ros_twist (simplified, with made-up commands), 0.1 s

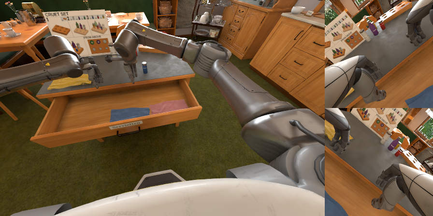R 689 77 853, -12 -2 -99, 99 12 -12, 42, tips 14 22 134, 25 80 135, 7 80 135, -11 81 131. L 677 265 854, -12 0 -99, -99 3 12, 40, tips 14 -23 134, 25 -78 135, 6 -79 135, -11 -79 131. Base. Camera 130 -11 1254, 61 -10 -79, -17 -99 0

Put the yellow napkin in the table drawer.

right_twist: {linear: {x: 0.145, y: 0.033, z: -0.004}, angular: {x: 0.05, y: -0.24, z: 0.00}}
right_gripper: {position: 0.042}
right_thumb: {thumb_x: 0.000, thumb_y: 0.000, thumb_z: 0.000}
right_index: {index_x: 0.000, index_y: 0.000, index_z: 0.000}
right_middle: {middle_x: 0.000, middle_y: 0.000, middle_z: 0.000}
right_ring: {ring_x: 0.000, ring_y: 0.000, ring_z: 0.000}
left_twist: {linear: {x: 0.144, y: 0.034, z: 0.000}, angular: {x: -0.03, y: -0.31, z: 0.01}}
left_gripper: {position: 0.040}
left_thumb: {thumb_x: 0.000, thumb_y: 0.000, thumb_z: 0.000}
left_index: {index_x: 0.000, index_y: 0.000, index_z: 0.000}
left_middle: {middle_x: 0.000, middle_y: 0.000, middle_z: 0.000}
left_ring: {ring_x: 0.000, ring_y: 0.000, ring_z: 0.000}
cmd_vel: {linear: {x: 0.000, y: 0.000}, angular: {z: 0.00}}
